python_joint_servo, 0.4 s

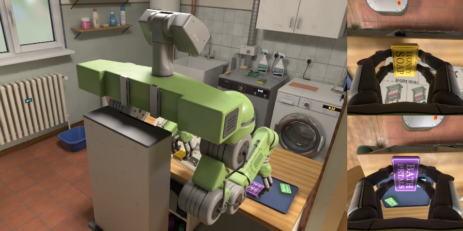R joints 1 -36 85 65 63 -152 -27, 428 -203 959, 0 0 -100, 0 100 0, 49, tips 18 -31 146, 18 35 147, -18 33 147, -18 -32 146. L joints 0 -35 84 66 65 -154 -25, 428 197 960, 0 0 -100, 0 100 0, 47, tips 18 31 147, 18 -32 146, -18 -32 146, -18 32 146. Torso joints 750. Base. Camera -541 -491 1739, 72 55 -43, 62 -78 4
right.servo_j([0.011, -0.623, 1.489, 1.129, 1.106, -2.649, -0.473])
right.gripper.move(0.049)
right.move_thumb(0.018, -0.031, 0.146)
right.move_index(0.018, 0.035, 0.147)
right.move_middle(-0.018, 0.033, 0.147)
right.move_ring(-0.018, -0.032, 0.146)
left.servo_j([0.002, -0.607, 1.459, 1.158, 1.134, -2.684, -0.436])
left.gripper.move(0.047)
left.move_thumb(0.018, 0.031, 0.147)
left.move_index(0.018, -0.032, 0.146)
left.move_middle(-0.018, -0.032, 0.146)
left.move_ring(-0.018, 0.032, 0.146)
torso.move(0.750)
base.move(0.000, 0.000, 0.000)

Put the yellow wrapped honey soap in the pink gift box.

right.servo_j([0.010, -0.623, 1.490, 1.129, 1.106, -2.649, -0.472])
right.gripper.move(0.035)
right.move_thumb(0.018, -0.021, 0.144)
right.move_index(0.018, 0.020, 0.144)
right.move_middle(-0.018, 0.020, 0.144)
right.move_ring(-0.018, -0.020, 0.144)
left.servo_j([0.003, -0.607, 1.460, 1.158, 1.135, -2.685, -0.436])
left.gripper.move(0.032)
left.move_thumb(0.018, 0.021, 0.145)
left.move_index(0.018, -0.018, 0.144)
left.move_middle(-0.018, -0.019, 0.144)
left.move_ring(-0.018, 0.020, 0.144)
base.move(-0.002, 0.081, 0.003)
